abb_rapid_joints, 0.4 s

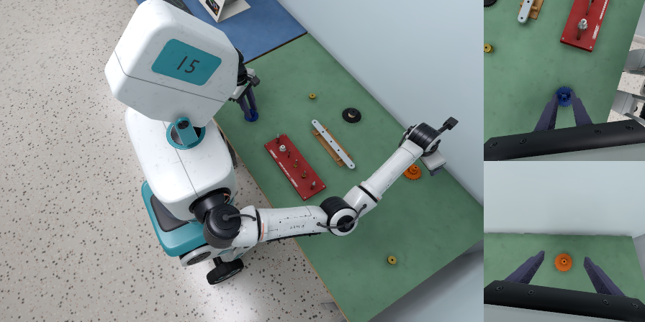R joints 74 21 -39 51 -142 85 17, 736 -291 103, 47 -3 -88, -7 -100 0, 100. L joints 59 65 -58 137 -99 88 9, 344 197 37, 12 -21 -97, -85 -52 1, 31. Torso joints 274. Base. Camera 55 -450 1056, 14 41 -90, 89 -45 -7
T_ROB_R: MoveAbsJ [73.8,20.9,-38.9,51.4,-141.7,85.2,17.3], vmax, fine, tool0;
T_ROB_R: g_MoveTo 100.0;
T_ROB_L: MoveAbsJ [58.6,64.7,-58.0,136.6,-98.5,87.8,8.7], vmax, fine, tool0;
T_ROB_L: g_MoveTo 31.3;
Set_torso [274.2];
Set_base [0.0,0.0,0.0];

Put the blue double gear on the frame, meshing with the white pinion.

T_ROB_L: g_MoveTo 0.3;
